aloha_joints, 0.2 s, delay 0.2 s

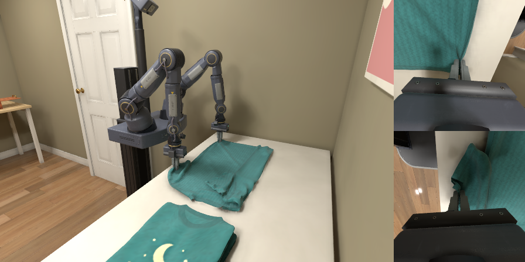R joints -17 54 -25 130 -30 -1 -68, 319 -196 14, 0 0 -100, 98 17 0, 4. L joints -9 52 -30 120 23 9 -122, 370 259 14, 1 0 -100, -100 0 -1, 4. Torso joints 585. Base. Camera 905 -1018 580, -46 82 -34, 87 49 -1
[-0.156, 0.908, -0.521, 2.087, 0.398, 0.159, -2.129, 0.03, -0.294, 0.943, -0.442, 2.266, -0.530, -0.011, -1.195, 0.04, 0.585, 0.000, 0.000, 0.000]

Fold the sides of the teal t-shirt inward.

[-0.166, 0.901, -0.530, 2.089, 0.395, 0.169, -2.126, 0.06, -0.292, 0.891, -0.436, 2.280, -0.531, 0.018, -1.194, 0.00, 0.585, 0.000, 0.000, 0.000]
